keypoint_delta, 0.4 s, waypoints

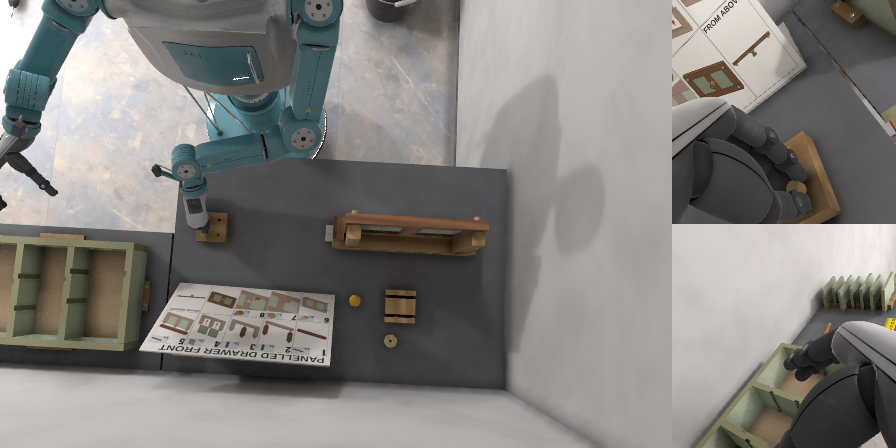R -629 1079 184, 25 55 -80, -97 13 -21, 96, tips 15 -12 123, 21 106 124, 4 106 125. L -350 1427 189, 0 100 0, -12 0 99, 6, tips 15 -36 124, 24 -58 126, 6 -56 125. Base. Camera 2244, 0 99 12, 100 0 0

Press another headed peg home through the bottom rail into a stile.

L514471500493499497493499508t500493497i499505498m500503499 B500500500
